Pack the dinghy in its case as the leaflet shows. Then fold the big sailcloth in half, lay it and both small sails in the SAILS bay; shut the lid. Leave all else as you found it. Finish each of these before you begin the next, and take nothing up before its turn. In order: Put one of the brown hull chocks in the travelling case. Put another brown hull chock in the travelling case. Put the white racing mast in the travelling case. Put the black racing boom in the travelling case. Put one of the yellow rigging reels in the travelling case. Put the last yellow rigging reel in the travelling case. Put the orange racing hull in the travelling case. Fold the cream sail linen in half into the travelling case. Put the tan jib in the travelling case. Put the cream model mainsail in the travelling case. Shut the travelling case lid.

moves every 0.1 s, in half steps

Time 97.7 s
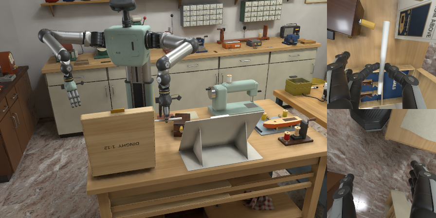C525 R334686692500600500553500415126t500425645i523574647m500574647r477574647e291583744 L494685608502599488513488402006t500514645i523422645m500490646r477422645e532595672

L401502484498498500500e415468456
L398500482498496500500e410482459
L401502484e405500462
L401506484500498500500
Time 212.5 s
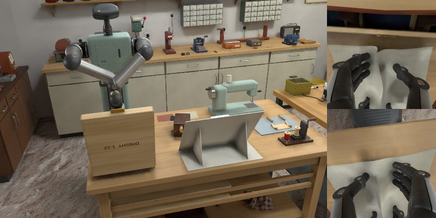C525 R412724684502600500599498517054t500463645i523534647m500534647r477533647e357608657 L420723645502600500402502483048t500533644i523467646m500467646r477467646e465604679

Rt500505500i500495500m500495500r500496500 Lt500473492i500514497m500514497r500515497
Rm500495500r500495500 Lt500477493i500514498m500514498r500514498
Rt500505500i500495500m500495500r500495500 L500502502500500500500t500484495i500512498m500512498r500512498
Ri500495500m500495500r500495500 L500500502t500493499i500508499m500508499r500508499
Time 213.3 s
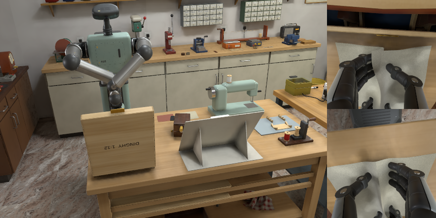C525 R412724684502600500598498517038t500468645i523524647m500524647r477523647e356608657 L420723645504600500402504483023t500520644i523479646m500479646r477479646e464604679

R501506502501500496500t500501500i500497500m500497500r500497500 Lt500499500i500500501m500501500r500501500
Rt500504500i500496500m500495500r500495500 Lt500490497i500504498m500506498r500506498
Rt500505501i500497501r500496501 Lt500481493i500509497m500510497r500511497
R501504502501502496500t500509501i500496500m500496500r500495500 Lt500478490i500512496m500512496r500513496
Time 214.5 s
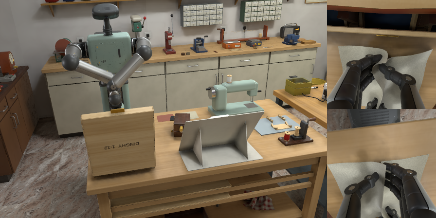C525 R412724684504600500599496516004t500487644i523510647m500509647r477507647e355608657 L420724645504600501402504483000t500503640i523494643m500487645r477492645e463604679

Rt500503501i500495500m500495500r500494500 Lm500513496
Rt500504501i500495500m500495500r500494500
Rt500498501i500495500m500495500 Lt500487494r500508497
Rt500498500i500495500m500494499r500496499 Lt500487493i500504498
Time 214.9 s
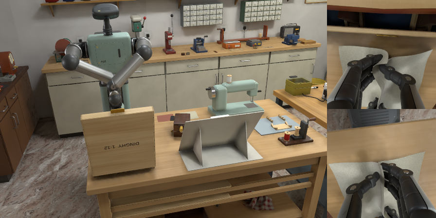C525 R412724684504600500599496516001t500488645i523505647m500506648r477504648e355608657 L420724645504600501402504483000t500503640i523495643m500487646r477492645e463604679

R500500502i500494500m500493499 L500496502t500491496i500502499m500511496r500506498
R500484502t500510497i500496498m500494497r500494497 L500484500t500495498i500500501m500509497r500504499
R501466502500498498500t500517493i500494496m500492495r500491495 L500468500t500497499i500499501m500508498r500503499
R501454502t500516494i500496497m500493496r500493497 L500456502t500499500i500498501m500507498r500501500
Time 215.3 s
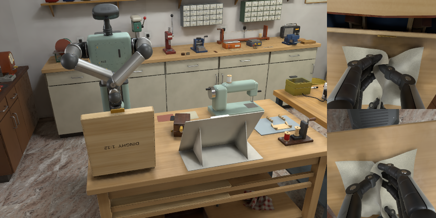C525 R413720684505600501598495517000t500488645i523501646m500506648r477500646e354606656 L420720644504600501402505483000t500504641i523494644m500487646r477492645e464602680

R500450502t500512495i500498499m500492497r500495498 L499448504t500499501
R500446502t500510496i500501500m500492497 L501444502t500500501i500498501m500506498
R500444502t500509497m500492497r500497499 L500444500t500500501r500501500
R500442502t500508497m500493497e490454506 L500444500
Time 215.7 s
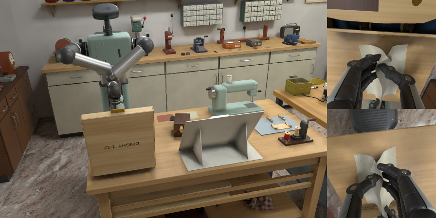C525 R413709684505600501598495517001t500489645i523500645m500507648r477500646e351598657 L420709644504600500402504483000t500505642i523492645m500487647r477492645e466594681

R498442501e486458505 L501442502
R500442502t500507497e485464505 L500442502m500505499
R500444502i500501500e488462507 L500444502t500499500
R500444502 L500442502
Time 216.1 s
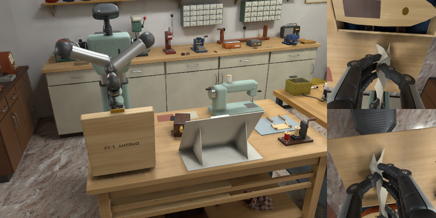C525 R412695684505600501598495517001t500489645i523501645m500507648r477500646e348589658 L420694644504600501402504483000t500506643i523492645m500488647r477492645e468586683

R500454502 L501454502
R500476502i500500501r500497499 L501478502
L500494502
Rt500506497
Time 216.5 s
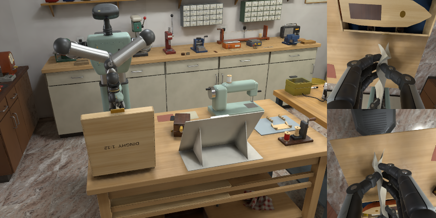C525 R412690684505600501598495517001t500489645i523502646m500507648r477500647e346585659 L420690644504600501402504482000t500506643i523492645m500488647r477492645e469582685

hold
hold
hold
R501500504 L501500504
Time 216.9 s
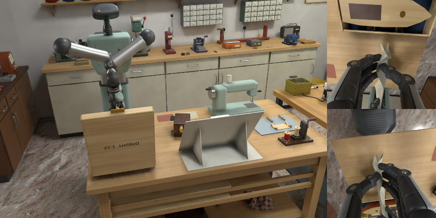C525 R412690684505600501598495517001t500488645i523501646m500507648r477500647e347585659 L420690644504600501402504482000t500506643i523492645m500488647r477492645e468582685

hold
hold
hold
hold
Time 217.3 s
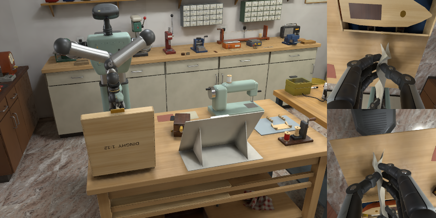C525 R412690684505600501598495517001t500488645i523501646m500507648r477500647e347585659 L420690645504600501402504482000t500506643i523492645m500488647r477492645e469582685

hold
hold
hold
hold
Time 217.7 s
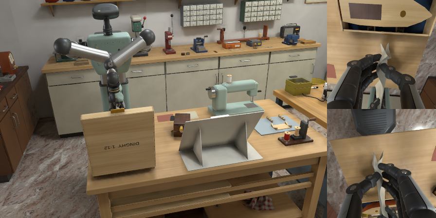C525 R412690684505600501598495517001t500488645i523501646m500507648r477500647e347585659 L420690645504600501402504482000t500506643i523492645m500488647r477492645e469582685

hold
hold
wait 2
R496492493499492504500 L507492496499492504500
R492486484498482508500 L513486491499484506500
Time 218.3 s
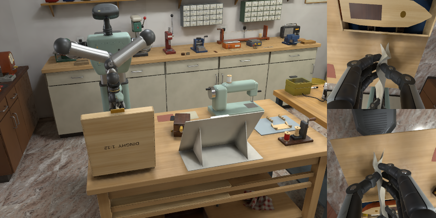C525 R412690683504600501598496519001t500488645i523501646m500507648r477500647e347584659 L421690644503600501402503480000t500506643i523492645m500488647r477492645e470582685

R493484480496480509500 L517484490498480508500
R493484480496478507500 L517484488496478507500
R490480473497474505500 L520480484497474505500
R484474463499468506500 L524474479499468504500
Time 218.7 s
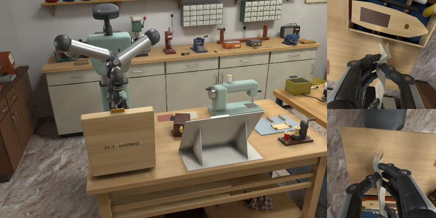C525 R410686677498600499593502537001t500488645i523501646m500507648r477500647e347580661 L425686641498600499407498463000t500506643i523492645m500488647r477492645e476582686

R483472459499466506500 L525470479499464506500
R484472457497464505500e491470512 L525472481497464505500
R486472456492466506500e496466516 L527472482495466505500
R488470454490466508500 L525470481490468508500
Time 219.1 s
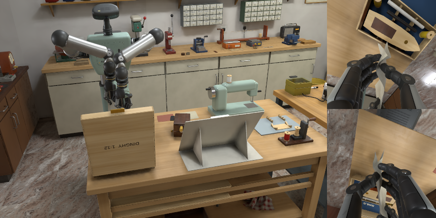C525 R406680667495600495580507560001t500488645i523501646m500507648r477500647e344573663 L430680636495600495420493440000t500506643i523492645m500488647r477492645e483581689

R490470455489468510500 L523470483489468510500
R490472455489468510500 L522472485489468510500e533496516
R490478455489468510500 L520478486491468510500e531498516
R491482453489468510500 L517480488491468510500
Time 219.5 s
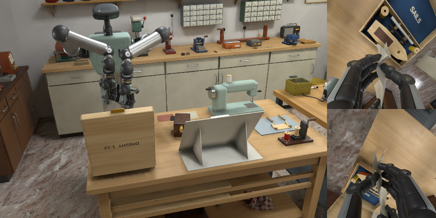C525 R404675656490598486561517577001t500488645i523501646m500507648r477500647e346567667 L435674632489598486438482423000t500506643i523492645m500488647r477492645e492580693

R493486453486468509500 L517484490486468507500
R494490457482470508500 L514490491482468506500
R494492457480470507500 L512494493482470506500
R496494458480470506500 L512496495482472508500
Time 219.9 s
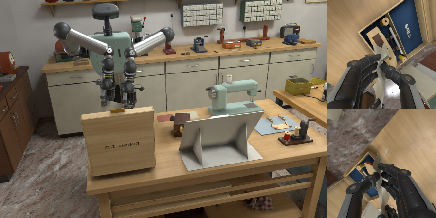C525 R403672645489595471540531586001t500488645i523501646m500507648r477500647e347564669 L439672629489595472460470414000t500506643i523492645m500488647r477492645e499582697

R496498456480472507500 L510498494480472507500
R496500456480472507500e513494505 L508500494480470507500
R496500458480472506500 L508500494480472507500
R498500458479472503500 L507498496478472505500
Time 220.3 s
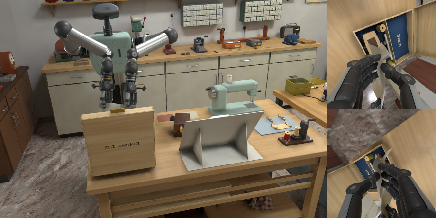C525 R402672635492589456519545587001t500488645i523501646m500507648r477500647e349563670 L441672627492589455481455413000t500506643i523492645m500488647r477492645e504584699

R499500461477474501500 L505500497477472501500
R499500461476474498500 L501500496476474498500
R500500459474474498500 L499500496476474498500
R500500459473474500500e479520487 L499502494475474500500
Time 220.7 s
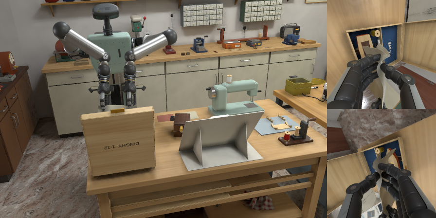C525 R403672625502580440501560580001t500488645i523501646m500507648r477500647e346564669 L442672625502579439499439421000t500506643i523492645m500488647r477492645e502585697

R502500457473476500500e470534478 L502502492475476500500e466504478
R504500456473476500500e463544475 L501500488475476500500
R507498444475482500500e460556470 L504498468475482500500
R510498432480490499500e464562471 L509500447480490499500
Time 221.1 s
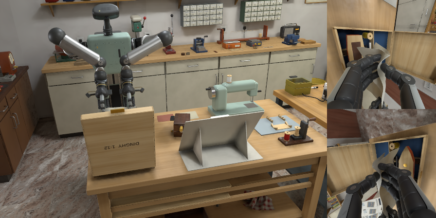C525 R404672613513567427489574566001t500488645i523501646m500507648r477500647e339573663 L443672620513567427511425434000t500506643i523492645m500488647r477492645e495587692

R516500424482496498500e471564475 L512502431482496498500
R517500420484498496500e480558479 L517502422484498498500
R516500417484500496500 L518498416486500499500
R518496416484500496500e501542488 L516498417486500497500
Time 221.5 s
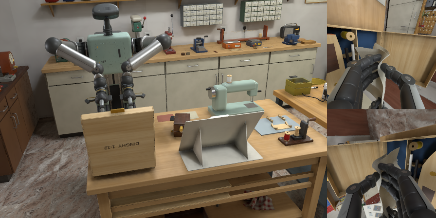C525 R408673595515557420489582556001t500488645i523501646m500507648r477500647e335584659 L447673602516557420512418444000t500506643i523492645m500488647r477492645e493591690

R518498418486498497500e501546488 L515498419486500497500
R516498417486500497500e513538491 L516498417486502497500
R518498418485500494500e519540490 L516500415486502497500
R520500416485498494500e521544491 L516504415486502499500
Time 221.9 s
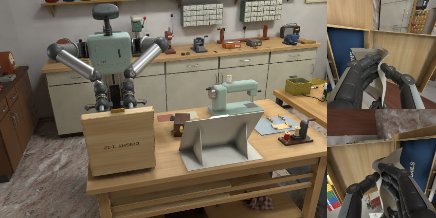C525 R411673576516548414491587548001t500488645i523501646m500507648r477500647e337593657 L451673583518549414509413452000t500506643i523492645m500488647r477492645e488595687

R517508422488498497500e529544492 L514510423488502499500
R517516430490498498500e532552493 L513516429490500498500e473554483
R515524438e532558493 L513526437494500499500
R513530446e537554499 L513532446
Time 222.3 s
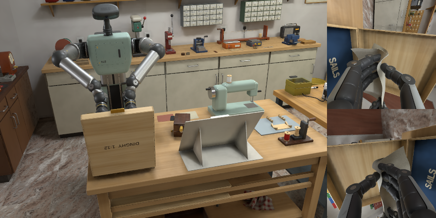C525 R414677559517543411491591542001t500488645i523501646m500507648r477500647e342603655 L454677567518543411508410458000t500506643i523492645m500488647r477492645e482605683

R514534450 L510534449
R513536454e550562506 L507538452e461572491
R511538462e541566508 L507540463
R508542473e541566510 L508546475
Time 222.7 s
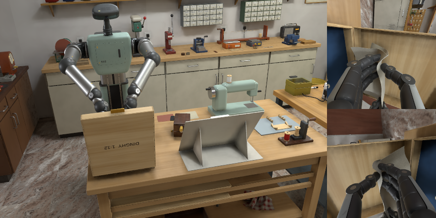C525 R417686548517542411491591542001t500488645i523501646m500507648r477500647e351615656 L456685556518542411508409458000t500506643i523492645m500488647r477492645e474617681

R505542487 L503544486
R502540499502500500500 L500540498502502500500
R499536512508500502500 L497536512510500502500
R498532526518500502500 L496534526518500504500
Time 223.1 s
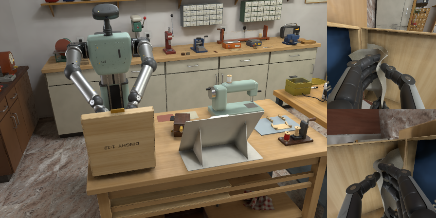C525 R417695547517545412491589544001t500488645i523501646m500507648r477500647e355623658 L456695554517545413508411455000t500506643i523492645m500488647r477492645e469625681

R494528534524500504500 L494528534523500506500
R493526537528500505500 L493524537528500505500
R493526539529500507500 L493524539530500505500
R493524539529500507500 L493524539529500507500
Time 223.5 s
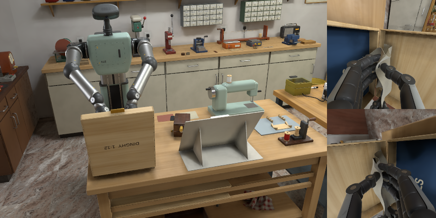C525 R416702554515562423488578561001t500488645i523501646m500507648r477500647e355621657 L455702562515562423512422439000t500506643i523492645m500488647r477492645e470623681

R493524537530500505500 L493526539530500505500
R493524537530500505500 L493526539528500505500
R493526539529500507500 L493526539530500505500
R491526539529500507500 L495524540530500505500
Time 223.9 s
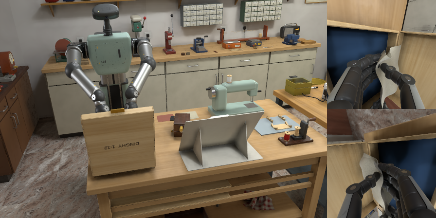C525 R414709562512578439485562577001t500488645i523501646m500507648r477500647e358621658 L453709570512578439515437424000t500506643i523492645m500488647r477493645e467623680

R491526539529500507500 L493526539530500505500
R491524537526500504500 L493524537527500506500
R496514526516500502500 L494514527516500504500
L499502514
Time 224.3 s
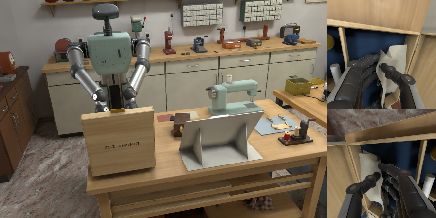C525 R413714569510588454483547586001t500488645i523501646m500507648r477500647e364623660 L452714576509588453517453414000t500506643i523492645m500488647r477493645e459625680

hold
hold
hold
hold
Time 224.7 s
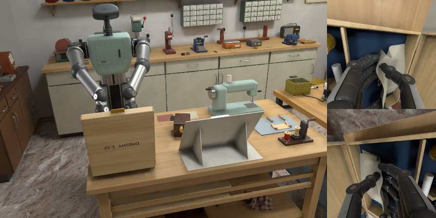C525 R413714569509588454483547587001t500488645i523501646m500507648r477500647e365623660 L452714576509588454517453414000t500506643i523492645m500488647r477493645e458625680

R497496505 L502496509
R494494507 L502494511
hold
hold
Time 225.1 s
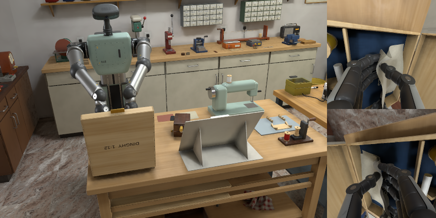C525 R413714569509588454483547587001t500488645i523501646m500507648r477500647e363623660 L452714577509588454517453414000t500506643i523492645m500488647r477493645e460624680

hold
hold
R498494508t500506498i500501500m500494498r500499499 L500494508t500499499
R497490512t500505498i500503500m500497498r500502499 L499490512t500502501i500499501m500503499r500499501
R497488514t500500499i500508501m500503499r500509500 L501488515t500508501i500495501m500498499r500494501
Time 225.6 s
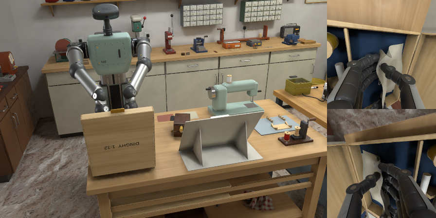C525 R413714570509588454483547587001t500488645i523502646m500507648r477500647e362622659 L452713577509588454517453414000t500506643i523492645m500488647r477493645e462623680

R496488516t500502500i500506501m500501499r500507500 L499486514t500506502i500497501m500500499r500497501
R497486514t500498500i500508501m500504499r500510500 L499484514t500509502i500495501m500496500r500494501
R497484514t500499501i500504500m500502500r500505500 L497484514t500504501i500498500m500499500r500498500
R496486516t500495500i500506500m500505500r500506500 L498486516t500506500i500495500m500496500r500495500
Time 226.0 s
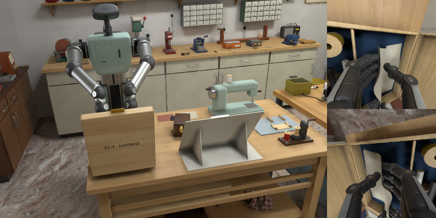C525 R412711572509588454483547587004t500488645i523510647m500510646r477510646e357619657 L451711580509588454517453414010t500514645i523487647m500487646r477487647e467620680

R496486518t500498500i500502500m500501500r500501500 L498486516t500501500i500499500m500499500r500499500
R496486518t500495500i500504500m500504500r500504500 L496484518t500504500i500496500m500496500r500496500
R495484519t500498500i500501500m500501500r500501500 L497484520t500502500i500499500m500498500r500499500
R493482529t500495500i500504500m500505500r500505500 L495482530t500505500i500495500m500495500r500495500
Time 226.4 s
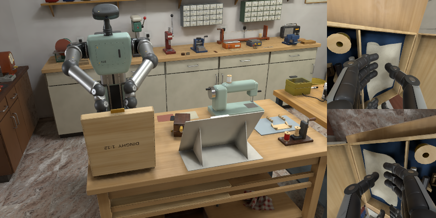C525 R411708575509588454483547587011t500485645i523513647m500513647r477513646e353616656 L451708583509588454517453414016t500517645i523484646m500484646r477484647e472617681

R492478541t500499500i500502500m500502500r500502500 L495478540t500501500i500499500m500499500r500499500
R489472555t500496500i500505500m500505500r500505500 L489468553t500504500i500496500m500496500r500496500
R487462565t500499500i500502500m500502500r500501500 L487460565t500502500i500499500m500499500r500499500
R488452569t500495500i500505500m500504500r500504500 L486450567t500505500i500495500m500496500r500495500
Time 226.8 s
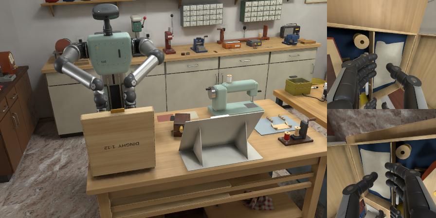C525 R409702586509588454483547586018t500482645i523517647m500517647r477517646e342610655 L449702594509588454517453414022t500521645i523481647m500481646r477481647e483611683

R487448565t500493500i500507500m500507500r500507500 L489450565t500507500i500493500m500493500r500493500e534458514
R492468541t500490500i500510500m500510500r500510500 L493466539t500510500i500490500m500490500r500490500
R497490514t500488500i500511500m500511500r500511500 L499488514t500509500i500491500m500491500r500491500
R500500500t500491500
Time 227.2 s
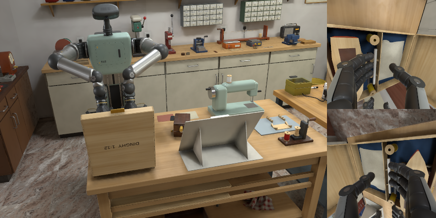C525 R408695595510588453483548586032t500475645i523524647m500524647r477524646e335606655 L447695603509588453517452414036t500527645i523474647m500474646r477474647e488605686

hold
hold
hold
L497496503
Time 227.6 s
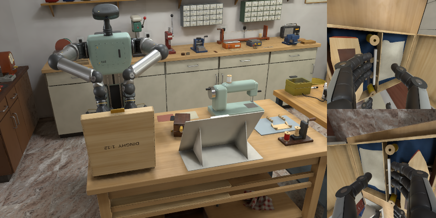C525 R408695595509588454483547587045t500468645i523531647m500530647r477530646e336606655 L447695602509588454518453413044t500532645i523470647m500470647r477470647e488605686

R501498502 L498498501
R502498500
hold
L500498502
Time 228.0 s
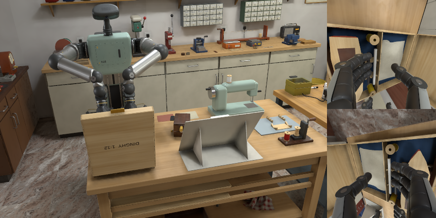C525 R408695594509588454483547587045t500468645i523531647m500530647r477530646e336606655 L447695602509588454518453413044t500532645i523470647m500470647r477469647e488605686

hold
R500494502 L500494502
R500484502e508484500 L500484502e495488497
R500470502e508468500 L500468502e497474497
R499456504e506458499 L500454502e496462499
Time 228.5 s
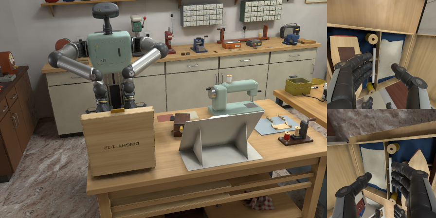C525 R408693594509588454483547587045t500468645i523531647m500530647r477530646e336601655 L447693602509588454517453413044t500532645i523469647m500470647r477469647e488602686

R499450506e504460499 L501450504e498462500
R499452504e504464499 L499452504e496462499
R500460500e506468499 L500460502e497466497
R500462500e506466499 L500462502e495466497
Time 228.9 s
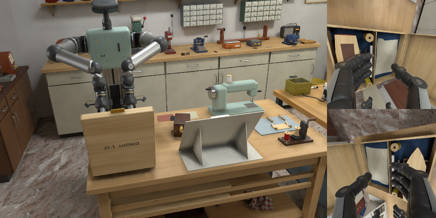C525 R408682594509588454483547587045t500468645i523531647m500530647r477530646e336592655 L447681602509588454517453413045t500532645i523469647m500470647r477469647e488593686

R500460502e506464499 L500462502e497464497
R499456504e506460499 L499456504e497462497
R499454504e506460499 L499454504e495458497
R499456504e506462499 L500456502e495462497
